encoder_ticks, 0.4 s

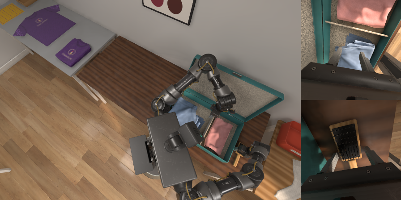R joints 87 3 -123 44 -64 21 94, 660 -167 13, 0 0 -100, 68 -74 0, 82. L joints 121 24 -109 118 -71 22 135, 455 159 252, 0 0 -100, -75 -66 0, 54. Torso joints 729. Base. Camera -48 -41 1261, 7 39 -92, 97 -24 -3
3039,2081,651,2543,1319,2285,3115,82,3424,2316,808,3394,1238,2296,3585,54,729,0,0,2048

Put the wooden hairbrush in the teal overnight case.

3038,2082,653,2545,1320,2282,3116,85,3424,2316,808,3394,1238,2296,3585,54,729,0,0,2048
